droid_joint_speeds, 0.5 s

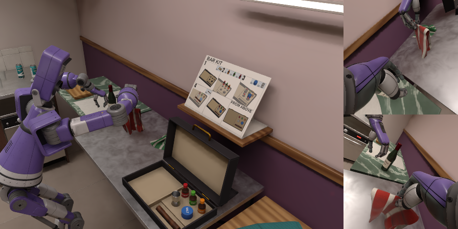R joints 127 24 -95 78 105 -50 -13, 602 33 188, 7 4 -100, 44 90 7, 0, tips 15 34 126, 24 47 125, 3 49 126, -12 47 121. L joints 109 76 -76 116 80 -61 17, 499 270 149, 0 0 -100, -91 42 0, 25, tips 15 -27 124, 21 -66 125, 4 -67 125, -12 -67 122. Torso joints 411. Base. Camera -170 -1491 1077, 51 71 -48, 81 -59 0

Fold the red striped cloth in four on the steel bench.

[0.16, -0.02, -0.27, 0.11, -0.57, 0.24, 1.10, 1.00, 0.000, 0.000, 0.000, 0.000, 0.000, 0.000, 0.000, 0.000, 0.000, 0.000, 0.000, 0.000, -0.01, 0.00, -0.01, 0.00, -0.01, 0.01, 0.00, 0.75, 0.000, 0.000, 0.000, 0.000, 0.000, 0.000, 0.000, 0.000, 0.000, 0.000, 0.000, 0.000, 0.004, 0.000, 0.000, 0.000]
